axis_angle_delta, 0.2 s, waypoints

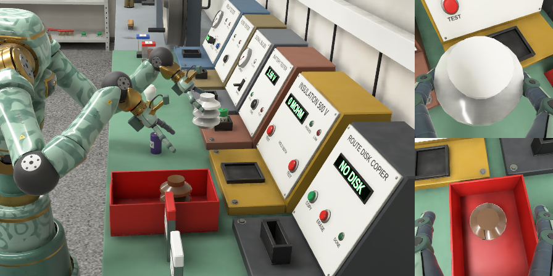R 401 -245 191, 69 -5 -72, -7 -100 0, 83, tips 0 -49 96, 0 49 97. L 514 13 177, 68 -35 -64, -45 -89 2, 65, tips 0 35 97, 0 -41 97. Camera 297 -1381 700, 15 90 -40, 99 -14 4

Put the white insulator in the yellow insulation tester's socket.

right position: 0.0 0.0 0.0; thumb: 0.0 0.0 0.0; index: 0.0 0.1 0.0
left position: 3.2 -4.5 -0.1; rotation: 0.35 0.93 0.07 0.1; gripper: 5.0; thumb: 0.0 -4.2 -1.6; index: 0.0 6.3 -3.7
